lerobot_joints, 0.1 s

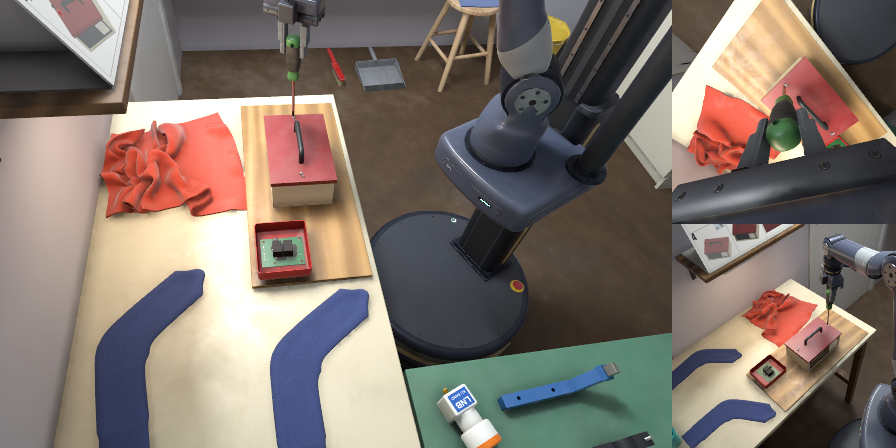R joints 44 32 72 1 75 98, 415 -334 284, 1 1 -100, -62 79 0, 32. Torso joints 501. Base. Camera 857 418 843, -38 -47 -80, -83 55 8
{"j1.pos": 43.6, "j2.pos": 32.1, "j3.pos": 72.3, "j4.pos": 0.8, "j5.pos": 75.3, "j6.pos": 98.0, "grip.pos": 29, "t1.pos": 501.0, "forward.pos": 0.0, "left.pos": 0.0, "turn_left.pos": 0.0}

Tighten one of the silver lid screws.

{"j1.pos": 43.5, "j2.pos": 32.5, "j3.pos": 72.5, "j4.pos": 0.6, "j5.pos": 75.2, "j6.pos": 104.1, "grip.pos": 0, "t1.pos": 500.6, "forward.pos": 0.0, "left.pos": 0.0, "turn_left.pos": 0.0}
